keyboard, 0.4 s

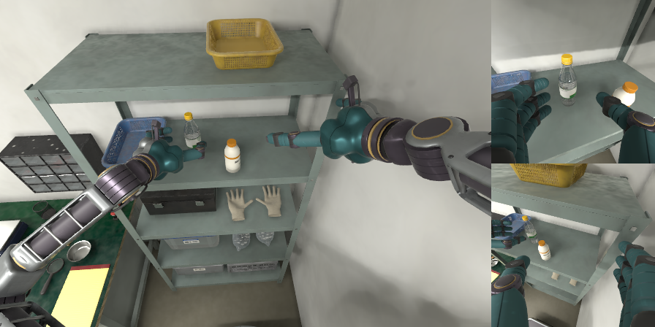R 188 417 546, -30 50 81, 92 -7 38, 202, tips 0 -119 232, 37 116 235, 0 116 235, -37 116 235. L -232 591 672, 22 40 89, 97 -2 -23, 109, tips 0 70 232, 37 -67 234, 0 -67 235, -37 -67 234. Camera 2124, 0 72 69, 100 0 0

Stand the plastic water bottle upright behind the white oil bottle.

L> a14 r3 w7 q2
